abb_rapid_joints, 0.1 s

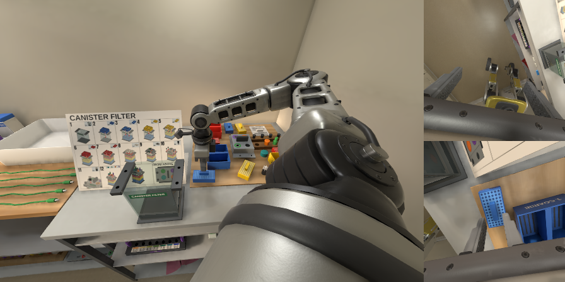R joints 110 81 -127 120 84 -74 2, 340 -359 92, 0 0 -100, 58 -81 0, 30. L joints 148 40 -116 101 134 -98 54, 361 179 417, 0 0 -100, 0 -100 0, 110. Torso joints 469. Base. Head -54 38. Camera 91 -70 505, 46 -64 -61, -81 -59 0
T_ROB_R: MoveAbsJ [110.2,81.3,-126.9,119.6,84.3,-74.0,2.4], vmax, fine, tool0;
T_ROB_R: g_MoveTo 29.8;
T_ROB_L: MoveAbsJ [148.4,40.0,-115.7,101.1,134.4,-97.7,54.0], vmax, fine, tool0;
T_ROB_L: g_MoveTo 110.0;
Set_torso [469.0];
Set_base [0.0,0.0,0.0];
Set_head [-54.1,37.9];

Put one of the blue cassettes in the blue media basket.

T_ROB_R: MoveAbsJ [104.1,81.0,-123.2,119.0,82.3,-72.1,2.9], vmax, fine, tool0;
T_ROB_L: MoveAbsJ [148.4,40.1,-115.7,101.2,134.3,-97.6,54.0], vmax, fine, tool0;
Set_torso [469.9];
Set_base [0.1,0.1,0.0];
Set_head [-54.0,37.9];
